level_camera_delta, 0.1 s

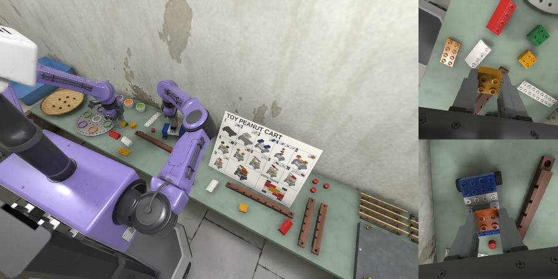R -187 775 714, -1 100 -1, -15 -1 -99, 31. L -460 765 693, 0 100 0, 15 0 99, 31. Base. Camera 896, 0 79 61, 100 0 0

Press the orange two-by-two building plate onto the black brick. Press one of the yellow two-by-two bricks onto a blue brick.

R490519512502501500469 L501500500500500500469
